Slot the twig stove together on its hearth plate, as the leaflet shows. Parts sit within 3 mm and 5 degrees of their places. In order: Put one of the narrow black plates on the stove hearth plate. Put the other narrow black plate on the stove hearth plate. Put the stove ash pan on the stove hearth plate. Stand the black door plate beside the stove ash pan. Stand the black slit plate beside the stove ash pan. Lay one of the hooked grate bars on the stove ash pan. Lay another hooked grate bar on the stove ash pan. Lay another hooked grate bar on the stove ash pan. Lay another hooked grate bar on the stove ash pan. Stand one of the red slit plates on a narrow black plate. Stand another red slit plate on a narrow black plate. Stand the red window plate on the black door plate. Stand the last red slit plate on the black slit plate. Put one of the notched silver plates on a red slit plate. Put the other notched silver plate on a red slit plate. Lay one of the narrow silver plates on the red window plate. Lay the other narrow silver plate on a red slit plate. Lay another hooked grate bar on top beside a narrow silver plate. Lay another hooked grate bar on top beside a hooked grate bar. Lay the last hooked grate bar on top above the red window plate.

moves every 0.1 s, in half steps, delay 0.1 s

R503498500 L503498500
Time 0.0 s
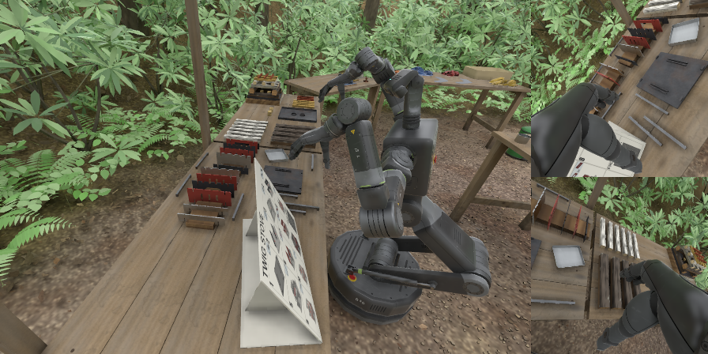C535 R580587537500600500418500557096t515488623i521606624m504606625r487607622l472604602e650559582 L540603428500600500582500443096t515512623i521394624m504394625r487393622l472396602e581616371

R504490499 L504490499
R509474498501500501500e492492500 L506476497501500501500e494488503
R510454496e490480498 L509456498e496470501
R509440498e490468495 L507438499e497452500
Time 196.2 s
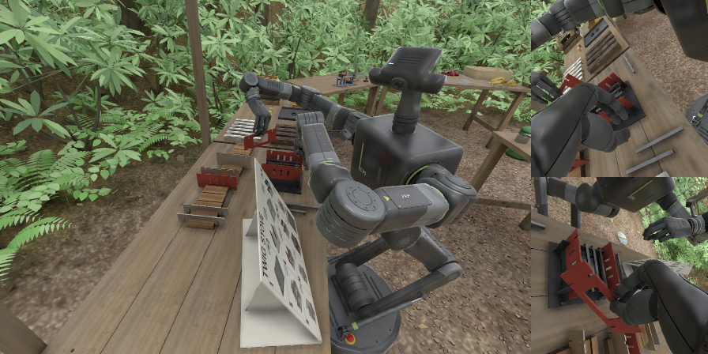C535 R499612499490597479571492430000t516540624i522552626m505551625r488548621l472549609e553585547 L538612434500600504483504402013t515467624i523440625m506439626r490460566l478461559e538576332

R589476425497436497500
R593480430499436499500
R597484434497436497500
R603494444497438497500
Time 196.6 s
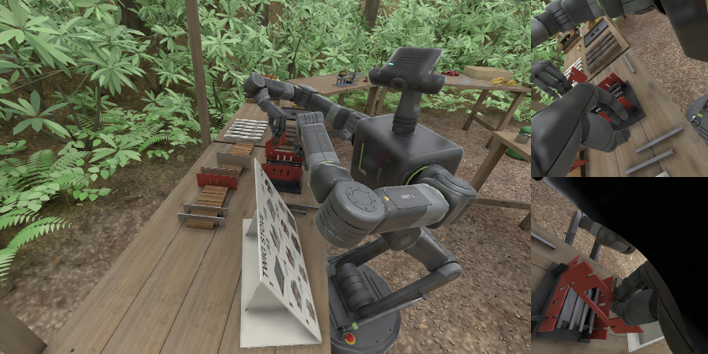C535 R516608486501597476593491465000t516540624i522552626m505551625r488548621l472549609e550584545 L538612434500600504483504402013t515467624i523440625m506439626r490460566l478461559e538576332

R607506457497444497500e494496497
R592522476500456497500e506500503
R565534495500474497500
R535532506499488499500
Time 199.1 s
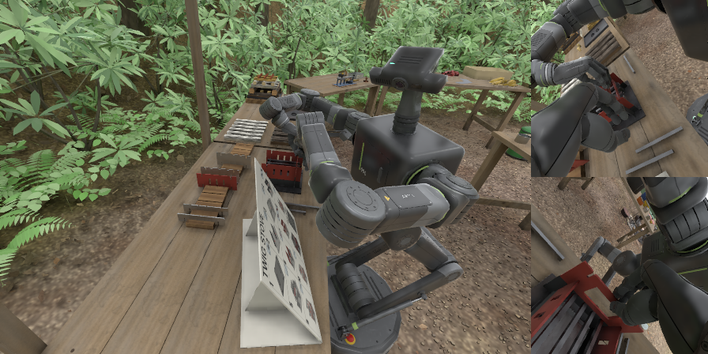C535 R538626480512596473599488499000t516540624i522552626m505551625r488548621l472549609e554589548 L538612434500600504483504402013t515467624i523440625m506439626r490460566l478461559e538576332

Rt499517493i498487495m500496498r500498499
Rt501500500i500499500m500499500r500499500
R501496499t500499500i500501500m500501500r500501500l500501500
R501492499t500499500i500503501m500502500r500502500l500502500
R494468497500504500500t499499500i500503500m500503500r500503500l500503500
R483448494500512500500t500499499i500506501m500503500r500504500l500504500
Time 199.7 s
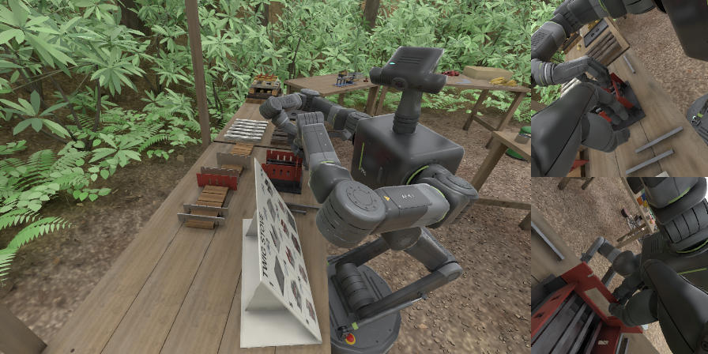C535 R537625480512596473599488499001t516537624i522554627m505552625r488549621l472550609e554589548 L538612434500600504483504402013t515467624i523440625m506439626r490460566l478461559e538576332

R448456485501530501500t499492499i500512498m500509500r500513501l499510500
R415482477504550502500t499492500i500513500m500510500r500511500l499513500e477488486
R392504473504562502500t499494500i500509498r500509500l500510500e475490485
R385510472503566503500i500503499r500505500l500508500
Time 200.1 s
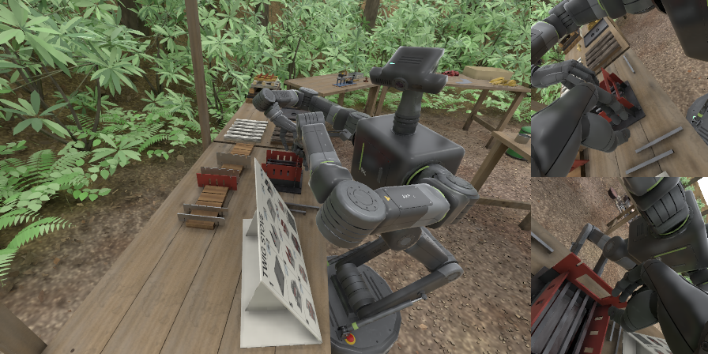C535 R523619476504596473595488471019t515529624i522565626m504563625r488561621l472563609e549586545 L538612434500600504483504402013t515467624i523440625m506439626r490460566l478461559e538576332

R388514472503566503500l501504500
R388518472503566503500t500500501r500502500
R388520472504566502500e470498479
R385520469504566502500e467498476
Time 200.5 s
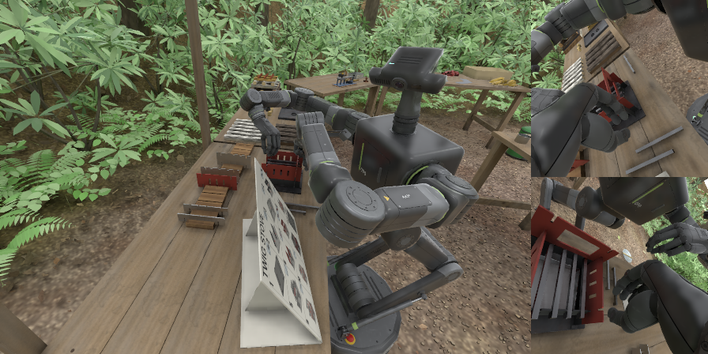C535 R500622471492597476574490433020t515529625i522565625m504564625r488564621l473567609e544586541 L538612434500600504483504402013t515467624i523440625m506439626r490460566l478461559e538576332

R387522470504566502500e470494476
R385524469501566501500
R387524470501566501500
R387526470503566500500
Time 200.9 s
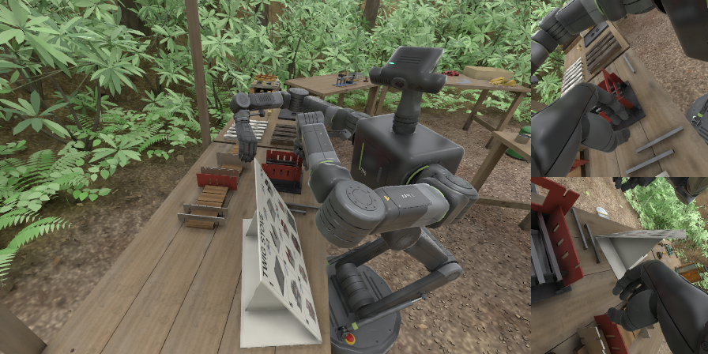C535 R480626467484597482544491411020t515529625i522565625m505564625r488565621l473567609e539586537 L538612434500600504483504402013t515467624i523440625m506439626r490460566l478461559e538576332

R387526470504566502500e458496460
R394526472503562500500e460494458
R413524476503550500500e465496461
R436520483501538501500e476496470
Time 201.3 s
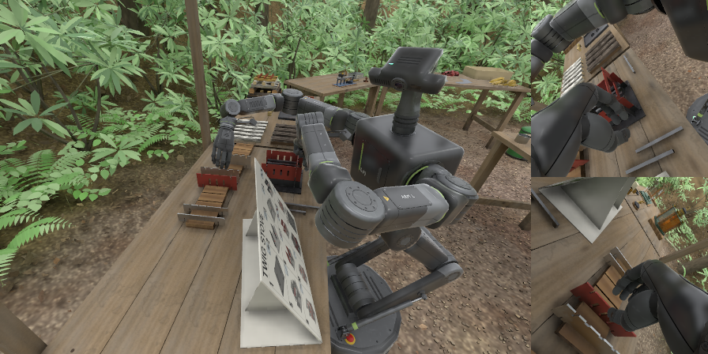C535 R459632462480598492504492400020t515529625i522565625m505564625r488565621l473567609e531585530 L538612434500600504483504402013t515467624i523440625m506439626r490460566l478461559e538576332

R465510488501522501500e487500482
Re496498493
hold
hold
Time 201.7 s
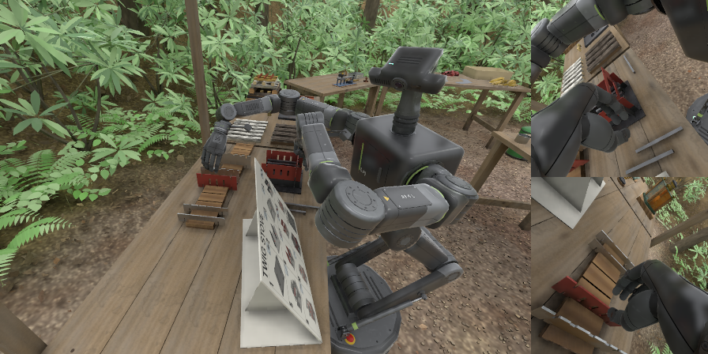C535 R452634460479598495490493401020t515529625i522565625m505564625r488565621l473567609e528585526 L539612434500600504483504402013t515467624i523440625m506439626r490460566l478461559e538576332

hold
R500518497501500501500t500507499i499496500m499495500r500496500l500495500
R500536497
R500548497t500506500i500496500m500495500r500496500
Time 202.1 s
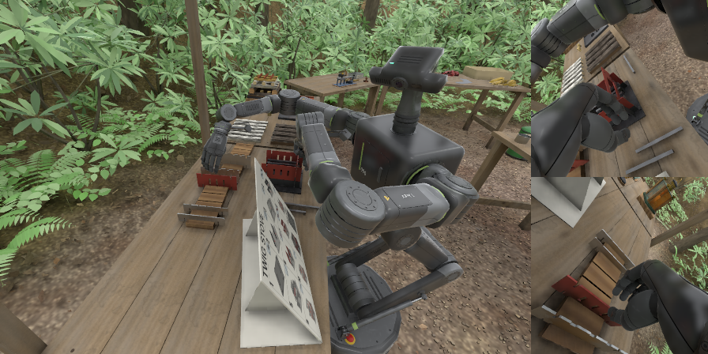C535 R452636460479598496490493401015t515532624i521563625m504562625r488563621l473564609e528585526 L538612434500600504483504402013t515467624i523440625m506439626r490460566l478461559e538576332

R501544499t500504500i500496500m500495500r500495500l500495500
R501534499t500503500i500496500m500495500
R503522497t500504500i500495500m500495500r500495500l500495500
R501508499t500504500i500495500m500495500r500495500l500495500
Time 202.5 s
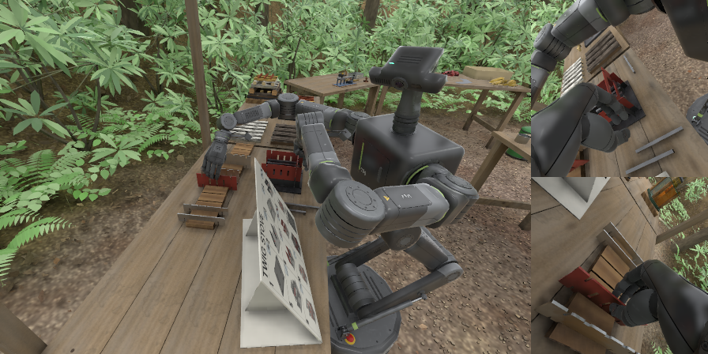C535 R452644460479598496490494401004t515538624i521558625m504555625r488557621l473559609e527589525 L538612434500600504483504402013t515467624i523440625m506439626r490460566l478461559e538576332

Rt500504500i500495500m500498500r500495500l500495500
Rt500499500i500495500m500500499r500496500
Rt501509497i500497498m500497498r500498500l500496500
Rt502523491i499491496m501493497r500497499
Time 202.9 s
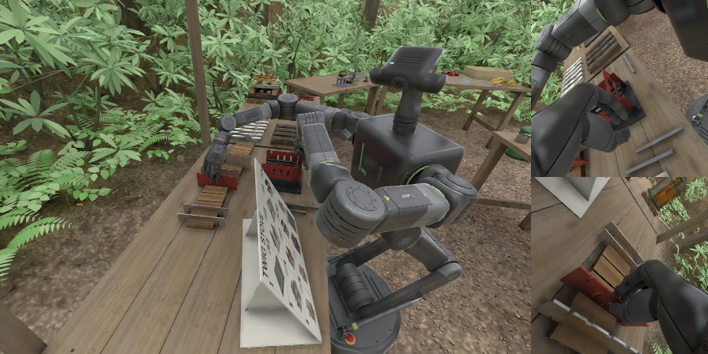C535 R452645460478598496490493401001t515537625i521553626m504554625r487553622l473553609e527590525 L538612434500600504483504402013t515467624i523440625m506439626r490460566l478461559e538576332

Rt504535482i499486492m501490496r501496498
R503496497t505536481i499483492m501490495r501494498
R503492497m501489494r501494497l500499500
R503482497
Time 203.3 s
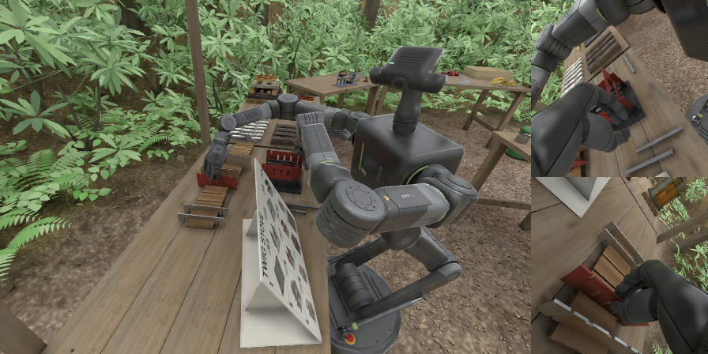C535 R452645460479598496491494401000t515541624i517553624m504553625r487553622l473551609e527590525 L538612434500600504483504402013t515467624i523440625m506439626r490460566l478461559e538576332

R501468499i503483492r501493497
R501440499r501494497
R503420497499502501500e504464502
R503412497
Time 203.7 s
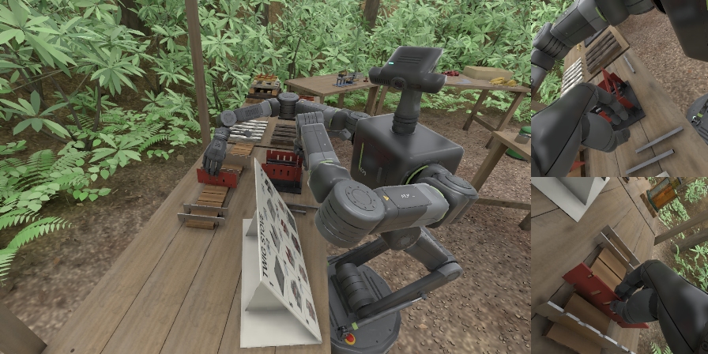C535 R452639460479598496491494401000t517542624i521554625m505552625r488550621l473550609e528588526 L538612434500600504483504402013t515467624i523440625m506439626r490460566l478461559e538576332

R503424497t501533482i498481491r500499500
R501452499
hold
R503494500
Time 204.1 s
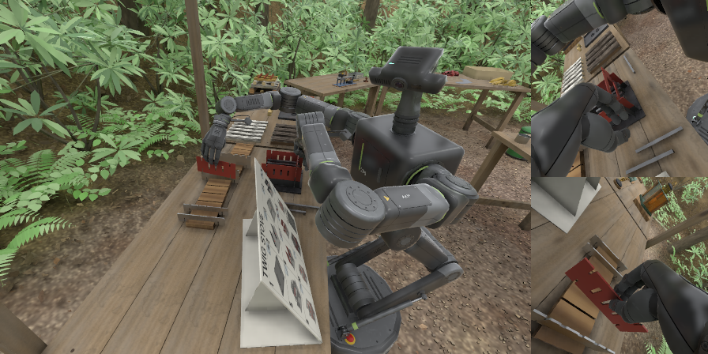C535 R452627460478597495490493401000t518542624i522554625m505552625r487550621l473550609e528582526 L538612434500600504483504402013t515467624i523440625m506439626r490460566l478461559e538576332

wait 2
Rt500533482r501497499
R506494500500498500500
R519490507500484500500
R538484515500468500500
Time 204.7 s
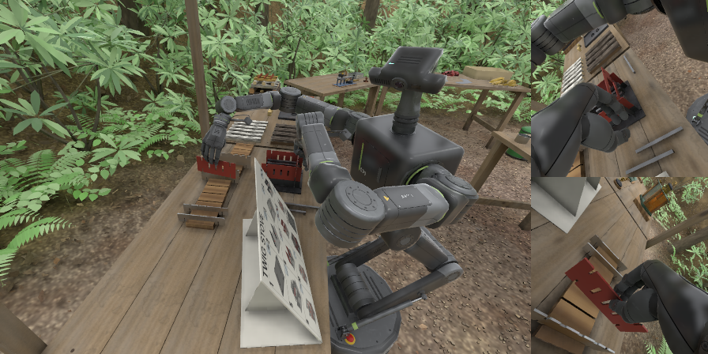C535 R452627460478597495491493401000t518542624i522554625m505552625r488550621l473550609e528583526 L538612434500600504483504402013t515467624i523440625m506439626r490460566l478461559e538576332

R557478524500452500500
R568474530503442500500e512498513
R574472531503436500500t499533482e509498510
R575470532501434499500e505494506
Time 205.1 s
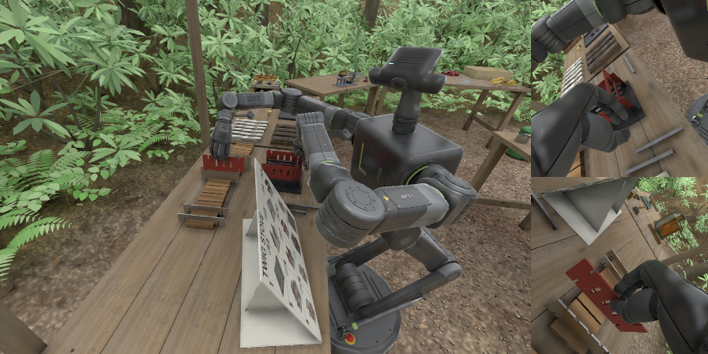C535 R461624464480597490517494402000t518542624i522554625m505552625r488550621l473550609e530583528 L538612434500600504483504402013t515467624i523440625m506439626r490460566l478461559e538576332

R574472531501436499500e504494504
R572472532501436499500
R574474531501436499500
R574476531501436499500
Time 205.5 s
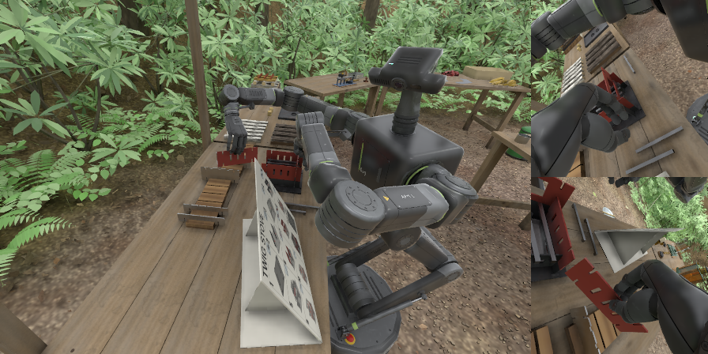C535 R475619470486598483557495418000t518542624i522554625m505552625r488550621l473550609e532582530 L538612434500600504483504402013t515467624i523440625m506439626r490460566l478461559e538576332

R575476532501434499500
R574476531501434499500t498533482m499489494e508492506
R574478531501434499500e510492508
R574478531503434500500e510482508
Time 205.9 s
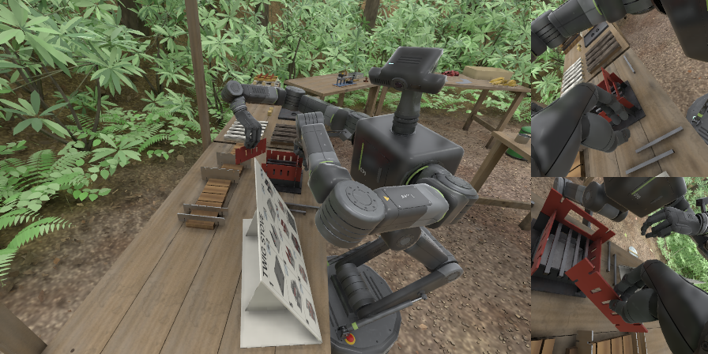C535 R489615477494598479586495449000t518542624i522554625m504552625r488550621l473550609e534582532 L538612434500600504483504402013t515467624i523440625m506439626r490460566l478461559e538576332

R572484529503436500500t498533482m503491496e519456509 Le499502501
R565490524503442500500e528432507
R553504520501456499500e525444507
R536520513501472499500t497533482m502490494
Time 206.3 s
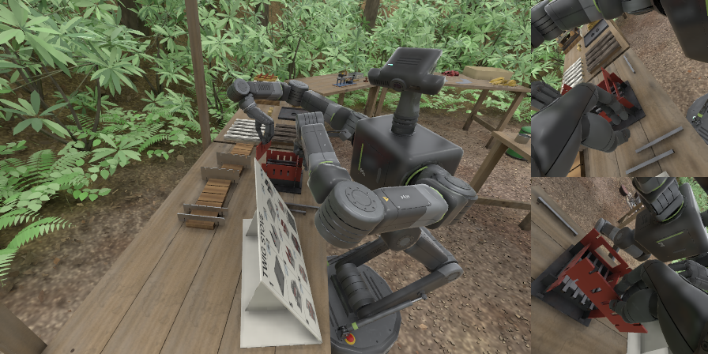C535 R502613482502598479599496488000t518542624i522554625m503551625r488549621l473550609e538575534 L538612434500600504483504402013t515467624i523440625m506439626r490460566l478461559e538576332

R517520506
hold
R501498499500500500500
hold
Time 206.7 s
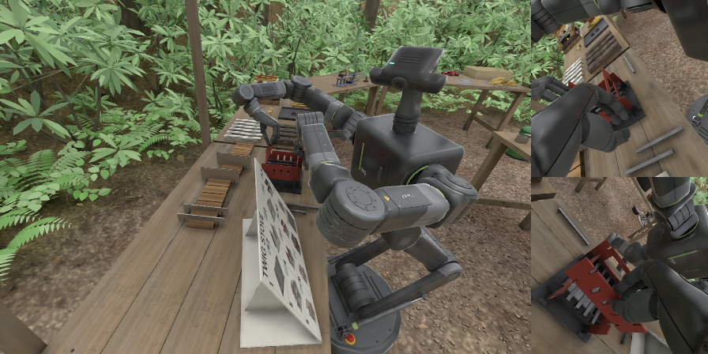C535 R506616485505598480600495501000t518542624i522554625m504551625r488549621l473550609e539573535 L538612434500600504483504402013t515467624i523440625m506439626r490460566l478461559e538576332

hold
hold
R501502499500498500500t496532482i497480490
R503508497
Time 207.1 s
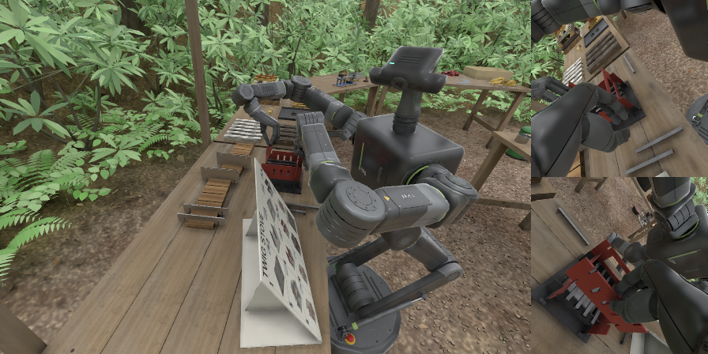C535 R507616484505598480600495501000t518542624i522554625m504551625r488549621l473550609e539573535 L538612434500600504483504402013t515467624i523440625m506439626r490460566l478461559e538576332

R503514497
R503518497
R501520499
R501520499
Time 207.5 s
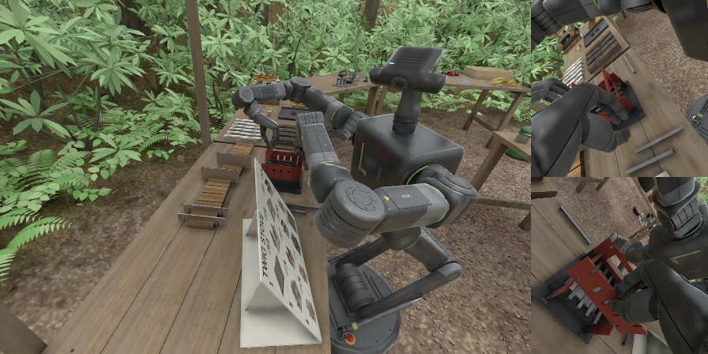C535 R507619484505598480600495502000t517542624i521555625m504551625r488549621l473550609e539574535 L538612434500600504483504402013t515467624i523440625m506439626r490460566l478461559e538576332

R501520499
R503520497
R504522499
R503522497t495532482
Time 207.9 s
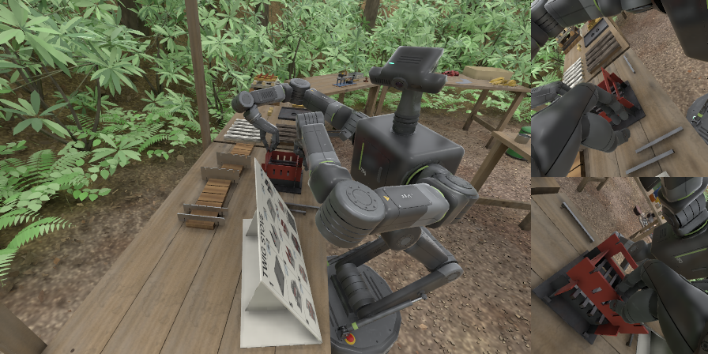C535 R506624484505598480600495502000t517542624i521554625m504551625r488549621l473550609e539576535 L538612434500600504483504402013t515467624i523440625m506439626r490460566l478461559e538576332

R502518496
hold
hold
hold
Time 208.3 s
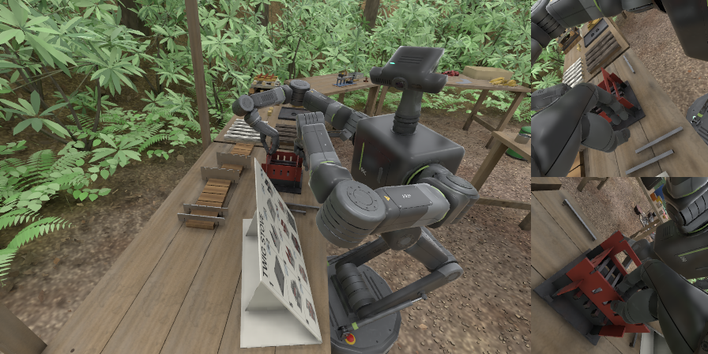C535 R507627484505598480600495502000t515542624i521555625m504552625r488550621l473550609e539577536 L538612434500600504483504402013t515467624i523440625m506439626r490460566l478461559e538576332

hold
hold
hold
hold
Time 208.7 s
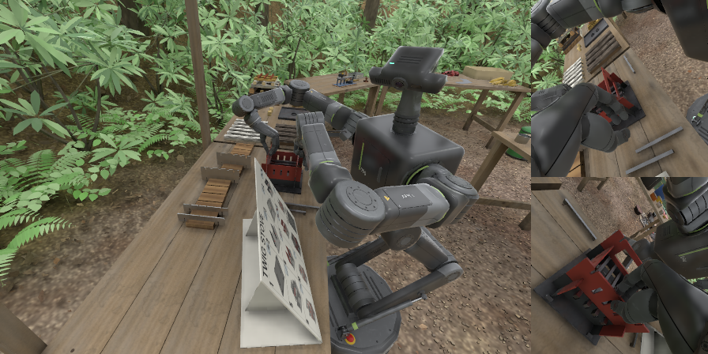C535 R507627484505598480600495502000t515542624i521555625m504552625r488550621l473550609e539577536 L538612434500600504483504402013t515467624i523440625m506439626r490460566l478461559e538576332

hold
Rt497517493i500489496m500494497r500498499
R503494497t500499500i500499500m500499500r500499500
Ri500501500m500501500r500501500l500501500
R501488499t500499500i499502500m500502500r500502500l500502500
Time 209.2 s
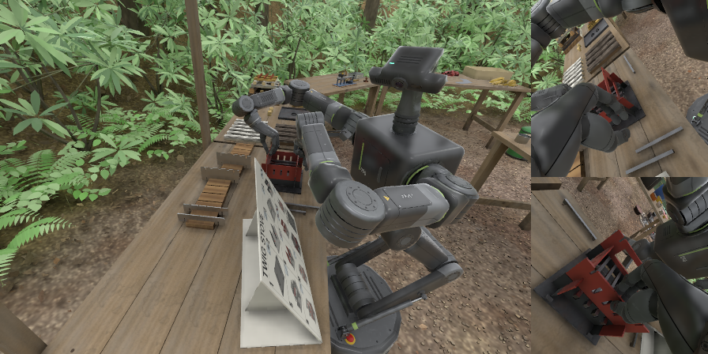C535 R507627484505598480600495502000t516541624i521555626m504552625r488550621l473550609e539577536 L538612434500600504483504402013t515467624i523440625m506439626r490460566l478461559e538576332

R500466500t499500499i500502499m500503499r500503500l500503500e503484497
R494446497501508501500t500498500i500503500m500503500r500504500l500504500e500478494
R475448493503526500500t499491500i500509500m500509500r500511500l500510500e495476488
R454470488507544499500i500508500m500509500r500511500l500513500
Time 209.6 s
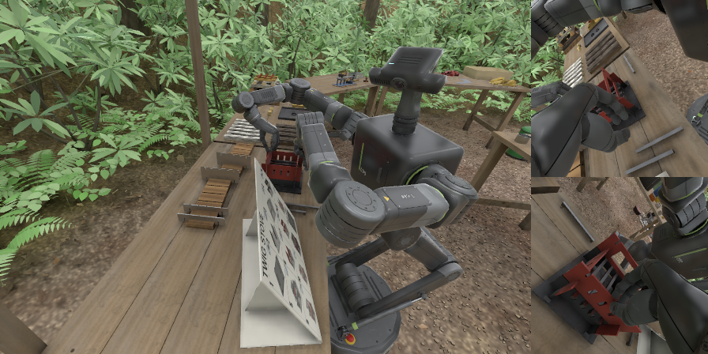C535 R506620484504598480600496499004t515538624i521559625m504556625r488554621l473554609e539574535 L538612434500600504483504402013t515467624i523440625m506439626r490460566l478461559e538576332

R440492484507556496500t500493500i500504500r500509500l500510500
R436500483509560498500l500506500
R439506483506560497500
R439508483506560497500e484496482
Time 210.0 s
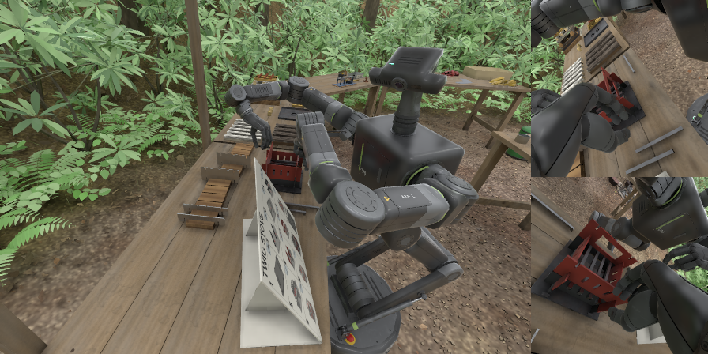C535 R495619482501599484595494468019t515530624i521565625m504564625r488564621l473565609e536573532 L538612434500600504483504402013t515467624i523440625m506439626r490460566l478461559e538576332

R439510483506560497500
R437510484506560497500
R437512484504560496500
R436514485504560496500
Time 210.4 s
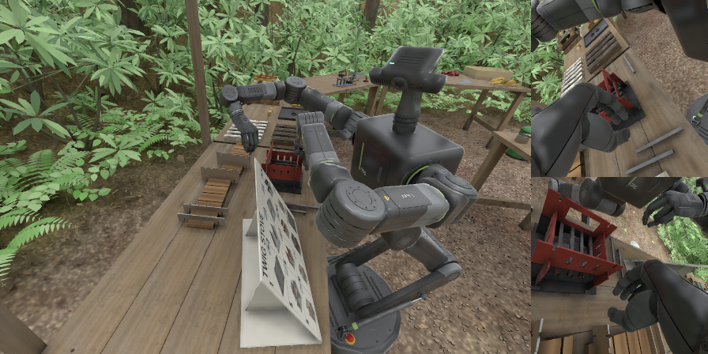C535 R481621479497599489570494429019t515530624i521564625m504564625r488565621l473566609e532574528 L538612434500600504483504402013t515467624i523440625m506439626r490460566l478461559e538576332

R437516484503560494500
R437518484503560494500
R437518484503558494500e486524488
R437520484502558496500e486530491
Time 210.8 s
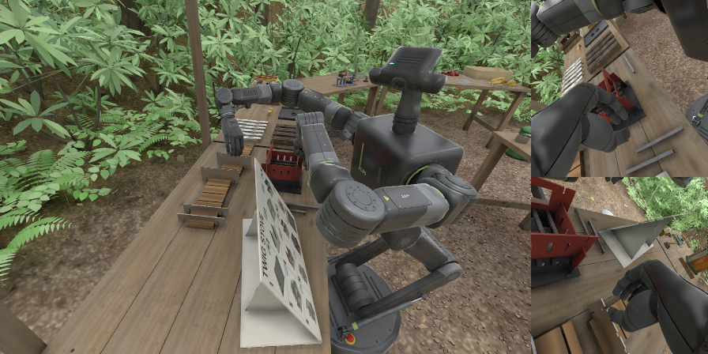C535 R470625477498600492541493409019t515530624i521564625m504564625r488565621l473566609e530575526 L538612434500600504483504402013t515467624i523440625m506439626r490460566l478461559e538576332

R440524484500558494500e489524491
R444526486500554494500
R455530489500544497500
R468530491500532497500
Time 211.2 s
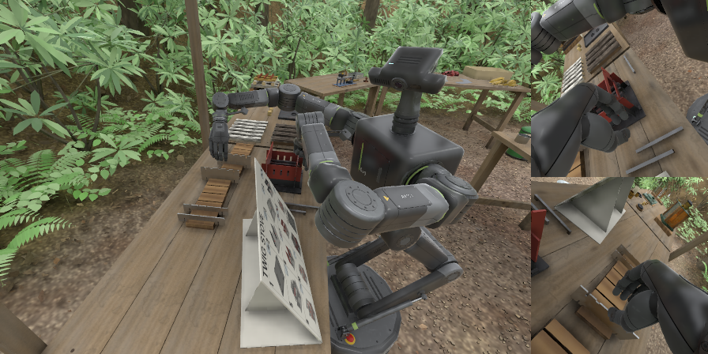C535 R458629474500600493504493400019t515530624i521564625m504564625r488565621l473566609e527579523 L538612434500600504483504402013t515467624i523440625m506439626r490460566l478461559e538576332

R483520494500518500500
R494506497
hold
hold
